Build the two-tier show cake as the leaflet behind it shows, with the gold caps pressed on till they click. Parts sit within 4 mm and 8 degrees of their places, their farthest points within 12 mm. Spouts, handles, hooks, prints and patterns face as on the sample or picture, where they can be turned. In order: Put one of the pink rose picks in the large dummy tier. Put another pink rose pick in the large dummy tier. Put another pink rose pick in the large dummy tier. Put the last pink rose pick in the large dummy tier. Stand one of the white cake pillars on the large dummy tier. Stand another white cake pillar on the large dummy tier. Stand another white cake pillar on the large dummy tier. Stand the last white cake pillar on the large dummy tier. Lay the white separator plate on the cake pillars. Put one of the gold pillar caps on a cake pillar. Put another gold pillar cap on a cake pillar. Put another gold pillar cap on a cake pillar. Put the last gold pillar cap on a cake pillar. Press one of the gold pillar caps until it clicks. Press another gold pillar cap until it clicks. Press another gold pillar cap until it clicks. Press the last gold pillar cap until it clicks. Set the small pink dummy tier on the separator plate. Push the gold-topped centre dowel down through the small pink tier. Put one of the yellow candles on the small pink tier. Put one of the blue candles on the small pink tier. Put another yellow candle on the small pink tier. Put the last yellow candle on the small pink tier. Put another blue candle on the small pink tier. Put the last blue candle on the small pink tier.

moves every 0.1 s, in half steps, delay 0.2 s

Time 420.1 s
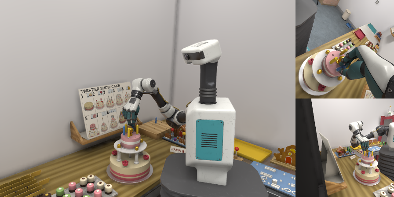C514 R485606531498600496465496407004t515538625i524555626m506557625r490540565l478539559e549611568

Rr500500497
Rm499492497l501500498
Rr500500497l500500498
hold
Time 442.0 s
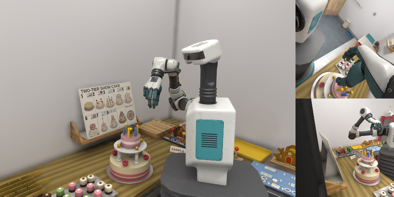C514 R512573511498600491468491406060t515509624i524584625m506584625r490540566l479539559e552585577

hold
hold
hold
hold
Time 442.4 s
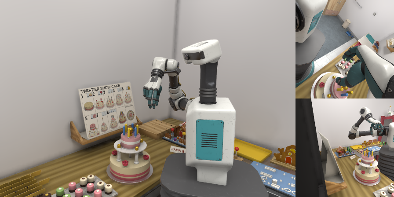C514 R512573511498600491468491406060t515509624i524584625m506584625r490540566l479539559e552585577

hold
hold
hold
hold
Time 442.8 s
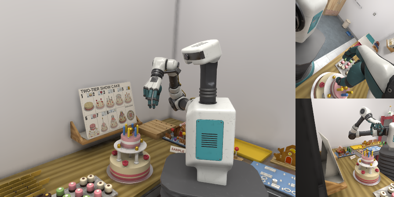C514 R512573511498600491468491406060t515509624i524584625m506584625r490540566l479539559e552585577

done
